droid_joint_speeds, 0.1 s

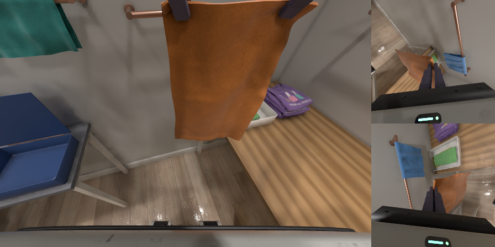R joints 130 45 -70 115 98 -104 -14, 417 -167 1250, 68 7 -73, -73 8 -67, 3. L joints 123 21 -63 105 90 -101 -13, 417 8 1249, 64 -24 -73, 73 -9 67, 8. Torso joints 315. Base. Head 0 50. Camera 146 1 1279, 64 0 -76, 0 -100 0

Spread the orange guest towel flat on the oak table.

[0.00, 0.01, 0.01, 0.01, 0.01, 0.00, 0.00, 1.00, 0.01, -0.01, 0.00, 0.00, 0.00, 0.00, 0.01, 0.95, 0.000, 0.132, -0.005, -0.48, 0.00, 0.00]
